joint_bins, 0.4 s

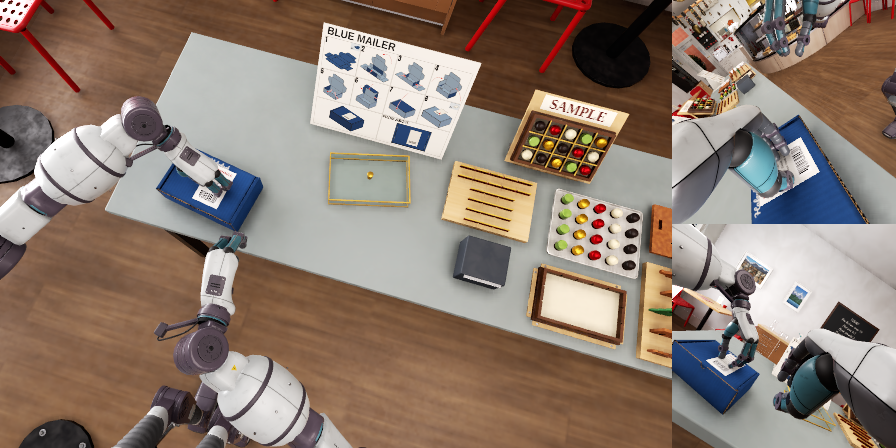R joints 26 36 -47 144 -25 -75 54, 519 -60 994, 57 5 -82, 82 8 57, 20, tips 21 37 154, 30 78 154, 6 78 154. L joints 62 32 -45 86 85 -84 -63, 689 97 894, 0 -2 -100, 16 99 -2, 27, tips 20 -35 153, 30 -82 155, 6 -82 154. Torso joints 519. Base. Camera 375 -328 1936, 29 6 -96, 29 -96 2

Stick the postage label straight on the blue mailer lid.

128 128 128 129 127 128 128 44 128 128 128 128 128 128 128 128 128 127 136 127 143 132 128 137 61 128 129 128 128 128 128 128 128 128 128 128 128 128
